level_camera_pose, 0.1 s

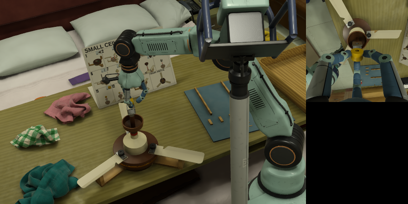R -129 978 1150, -1 100 0, 31 0 95, 28, tips 0 -24 147, 20 13 147, -15 9 145. Base. Camera 1290, -4 65 76, 100 6 0
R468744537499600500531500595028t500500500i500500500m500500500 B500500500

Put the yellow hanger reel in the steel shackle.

R468744537501600501531499595013t500504499i496495498
